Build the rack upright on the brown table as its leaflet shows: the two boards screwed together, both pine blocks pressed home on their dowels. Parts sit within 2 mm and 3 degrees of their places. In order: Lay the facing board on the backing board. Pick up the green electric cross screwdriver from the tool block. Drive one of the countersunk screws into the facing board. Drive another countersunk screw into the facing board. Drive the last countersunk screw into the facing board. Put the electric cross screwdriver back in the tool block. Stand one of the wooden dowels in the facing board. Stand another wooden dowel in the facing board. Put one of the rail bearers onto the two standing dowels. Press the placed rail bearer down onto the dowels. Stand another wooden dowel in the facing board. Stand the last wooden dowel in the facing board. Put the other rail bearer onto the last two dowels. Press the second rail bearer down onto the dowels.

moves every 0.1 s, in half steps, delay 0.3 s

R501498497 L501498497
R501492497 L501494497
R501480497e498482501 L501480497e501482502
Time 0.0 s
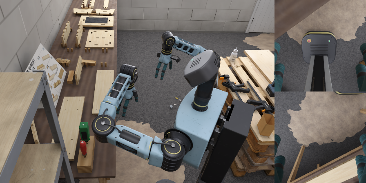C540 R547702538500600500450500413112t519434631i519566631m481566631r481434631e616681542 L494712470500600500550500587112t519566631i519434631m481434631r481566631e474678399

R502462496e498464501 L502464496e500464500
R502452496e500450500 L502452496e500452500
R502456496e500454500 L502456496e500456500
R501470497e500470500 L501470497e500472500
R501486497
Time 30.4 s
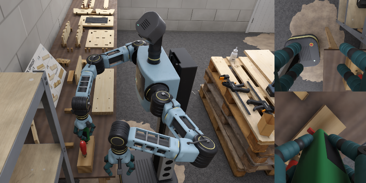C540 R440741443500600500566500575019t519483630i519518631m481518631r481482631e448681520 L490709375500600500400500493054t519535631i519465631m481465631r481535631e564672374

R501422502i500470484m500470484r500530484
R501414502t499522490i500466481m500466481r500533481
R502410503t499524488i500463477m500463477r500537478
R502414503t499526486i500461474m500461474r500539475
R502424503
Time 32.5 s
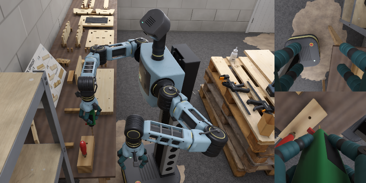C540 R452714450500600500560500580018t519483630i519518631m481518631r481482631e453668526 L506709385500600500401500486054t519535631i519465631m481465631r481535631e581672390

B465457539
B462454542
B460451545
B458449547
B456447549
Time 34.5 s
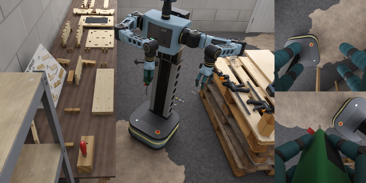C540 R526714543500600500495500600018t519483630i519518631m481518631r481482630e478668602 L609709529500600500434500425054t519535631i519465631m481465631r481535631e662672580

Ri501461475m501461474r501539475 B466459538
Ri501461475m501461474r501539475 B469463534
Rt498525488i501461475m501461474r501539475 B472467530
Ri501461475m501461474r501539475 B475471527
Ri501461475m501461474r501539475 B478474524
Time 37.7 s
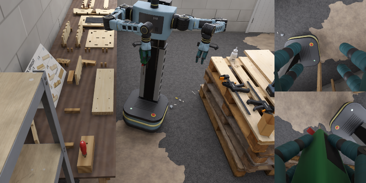C540 R514711593500600499471501596018t519483630i519518630m481518631r481482630e448668637 L618708590500600500453500412054t519535631i519465631m481465631r481535631e658672653

R378484562i502461474m502461474r502539474
R378486562i502461474m502461474r502539474
R378488562i502461474m502461474r502539474
R378490562i502461474m502461473r502539474
R376492564i502461474m502461473r502539474
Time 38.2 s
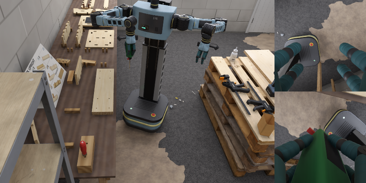C540 R488708606500600499471501596018t519483630i519518630m481518631r481482630e426669654 L618709590500600500453500412054t519535631i519465631m481465631r481535631e658672653

R376496564i502461474m502461473r502539474
R378496562i502461474m502461474r502539474
R378498562i502461474m502461474r502539474
R378496562i502461474m502461474r502539474
R378496562i502461474m502461473r502539474
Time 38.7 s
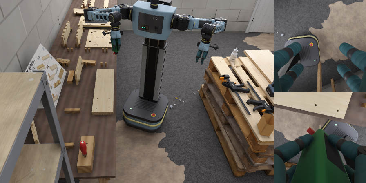C540 R462707619500600500471501596018t519483630i519518630m481518631r481482630e413671678 L618709590500600500453500412054t519535631i519465631m481465631r481535631e658672653

R378496562i502461474m502461473r502539474
R378498562i502461474m502461473r502539474
R378498562i502461474m502461473r502539474
R378496562i502461474m502461473r502539474
R378496562i502461474m502461473r502539474
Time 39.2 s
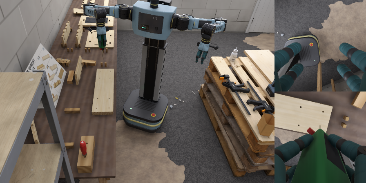C540 R436707632501600500471500596018t519483630i519518630m481518631r481482630e410672704 L618708590500600500453500412054t519535631i519465631m481465631r481535631e658672653

R378496562i502461474m502461473r502539474
R378496562i502461474m502461473r502539474
R378496562i502461474m502461473r502539474
R378496562i502461474m502461473r502539474
R378496562i502461474m502461473r502539474e506502523
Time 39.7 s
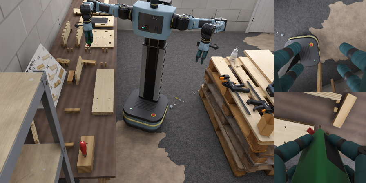C540 R409707645501600500471500596018t519483630i519518630m481518631r481482630e413670720 L618708590500600500453500412054t519535631i519465631m481465631r481535631e658672653

R378498562i502461474m502461473r502539474e504506512
R379500561i502461474m502461473r502539474
R382512562i502461474m502461473r502539474
R389532557i502461474m502461473r502539474
R409558548i502461474m502461473r502539474
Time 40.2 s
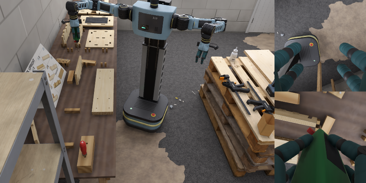C540 R380707659501600500471500596018t519483630i519518630m481518631r481482630e415671724 L618708590500600500453500412054t519535631i519465631m481465631r481535631e658672652

R441586534i502461474m502461473r502539474
R471596518i502461474m502461473r502539474
R491584508i502461474m502461473r502539474
R501558504i502461474m502461473r502539474
R502530503i502461474m502461473r502539474
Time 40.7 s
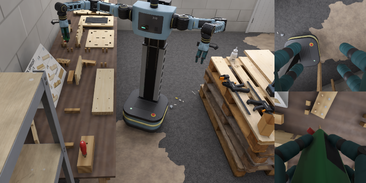C540 R363718668501600500471500596018t519483630i519518630m481518631r481482630e415671723 L617708590500600500453500412054t519535631i519465631m481465631r481535631e658672652

Ri502461474m502461473r502539474
Ri502461474m502461473r502539474
Ri503461474m502461473r503539474
Ri503461474m503461473r503539474
Rt498524488i503461474m503461473r503539474
